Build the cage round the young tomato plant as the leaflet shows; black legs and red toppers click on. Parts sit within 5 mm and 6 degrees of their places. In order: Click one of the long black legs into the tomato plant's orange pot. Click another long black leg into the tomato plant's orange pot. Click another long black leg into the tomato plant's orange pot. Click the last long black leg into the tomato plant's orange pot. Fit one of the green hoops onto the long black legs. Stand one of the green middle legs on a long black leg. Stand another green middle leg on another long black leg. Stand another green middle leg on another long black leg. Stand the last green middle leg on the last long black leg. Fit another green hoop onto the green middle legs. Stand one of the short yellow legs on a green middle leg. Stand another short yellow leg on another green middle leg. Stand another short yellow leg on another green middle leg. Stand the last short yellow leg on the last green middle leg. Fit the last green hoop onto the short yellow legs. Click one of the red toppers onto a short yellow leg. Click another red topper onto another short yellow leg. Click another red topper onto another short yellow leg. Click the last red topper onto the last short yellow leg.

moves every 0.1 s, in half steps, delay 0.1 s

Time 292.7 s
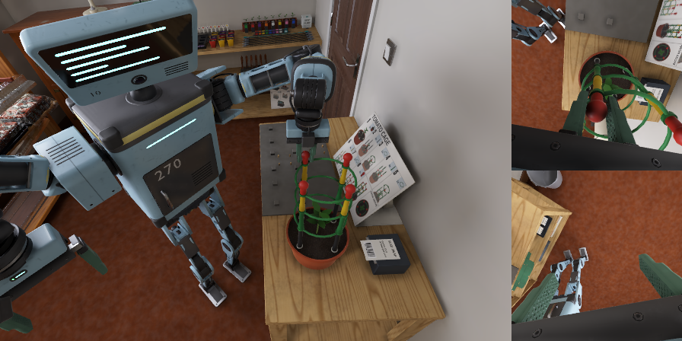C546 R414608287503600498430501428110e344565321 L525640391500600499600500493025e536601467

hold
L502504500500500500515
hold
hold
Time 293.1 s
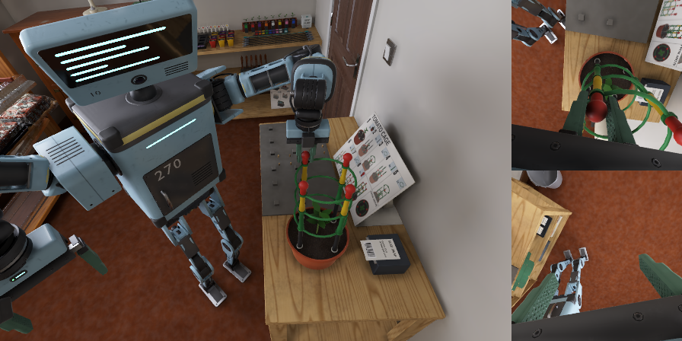C546 R414609287503600498430501428110e344565321 L525640391500600500600500493030e536601467

L500498500
hold
hold
L500498500
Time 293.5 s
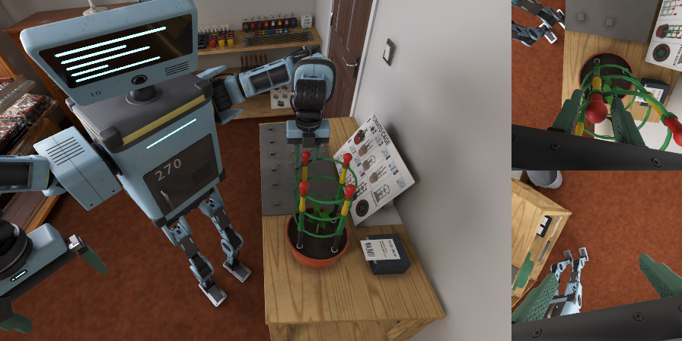C546 R414608287503600498430501428110e344565321 L525640391500600500600500493040e536601467

L500484500
L500466500
L496446504
L487434513
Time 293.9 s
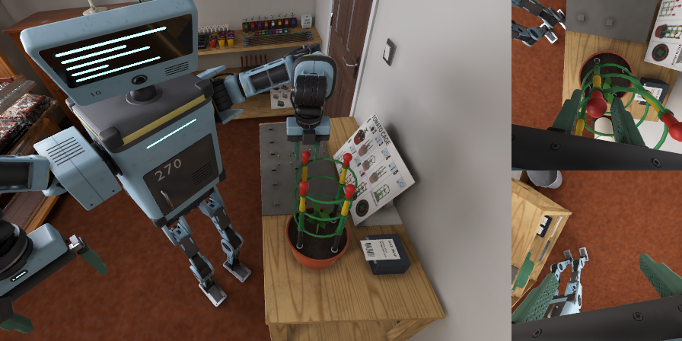C546 R414608287503600498430501428110e344565321 L525637391500600500600500493040e536599466

L467440531e488470519
L450458550500500500540e489476535
L445476558500500500540
L447488554502500500540
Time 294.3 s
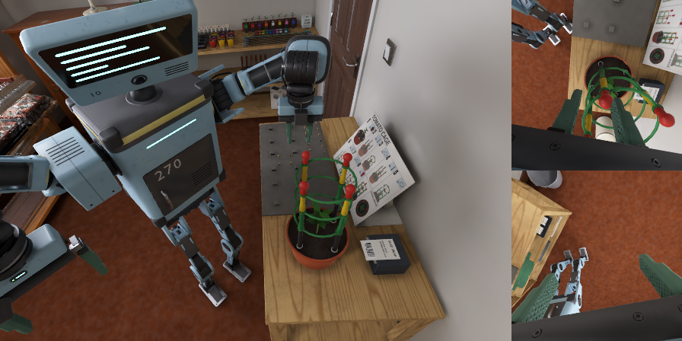C546 R414609287503600498430501428110e344565321 L517624400500600499600500493047e533593473

L456496547502500502540
L463500537500500502540
L472502528500500500530
L480500520
